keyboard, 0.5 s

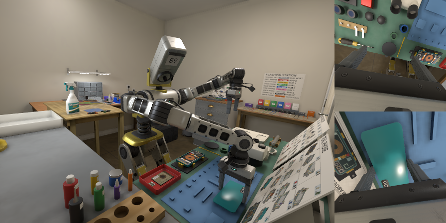R 268 409 506, 0 100 0, -73 0 69, 78. L 391 172 897, 0 100 0, -65 0 -76, 110. Base. Camera 430, 1 22 98, 100 -6 0

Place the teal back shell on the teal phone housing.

R> r6 x4
